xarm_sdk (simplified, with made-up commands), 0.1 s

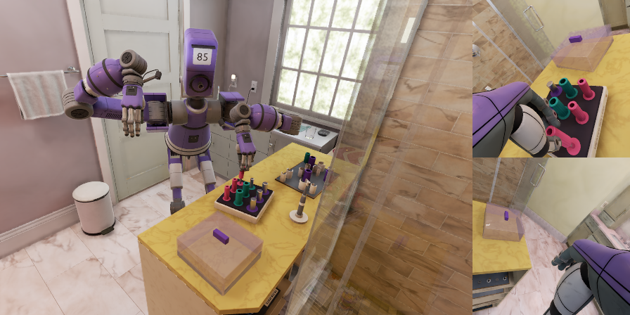R 419 -251 289, 0 0 -100, 99 -14 0, 96, tips 15 -12 123, 21 106 124, 4 106 125, -13 107 122. L 472 131 119, 0 0 -100, -100 -8 0, 12, tips 15 -33 124, 24 -59 125, 6 -62 125, -10 -43 56. Base. Camera 1283 -199 621, -83 31 -47, 30 95 8
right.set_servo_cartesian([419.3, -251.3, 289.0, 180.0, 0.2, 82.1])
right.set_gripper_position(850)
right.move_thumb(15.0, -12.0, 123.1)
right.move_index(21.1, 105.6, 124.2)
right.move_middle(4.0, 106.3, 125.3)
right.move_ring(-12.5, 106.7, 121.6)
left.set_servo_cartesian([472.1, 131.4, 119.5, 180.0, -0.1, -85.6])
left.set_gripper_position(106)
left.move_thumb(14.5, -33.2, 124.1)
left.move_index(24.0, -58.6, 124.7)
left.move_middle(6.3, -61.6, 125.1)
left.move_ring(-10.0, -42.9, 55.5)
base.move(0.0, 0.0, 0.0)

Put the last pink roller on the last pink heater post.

right.set_servo_cartesian([419.3, -251.1, 288.8, 180.0, 0.2, 82.1])
left.set_servo_cartesian([472.5, 130.4, 101.5, 180.1, -0.1, -85.6])
left.set_gripper_position(0)
left.move_thumb(15.5, -41.2, 122.1)
left.move_index(22.9, -56.6, 124.7)
left.move_middle(6.3, -55.9, 122.8)
left.move_ring(-10.0, -42.4, 55.6)
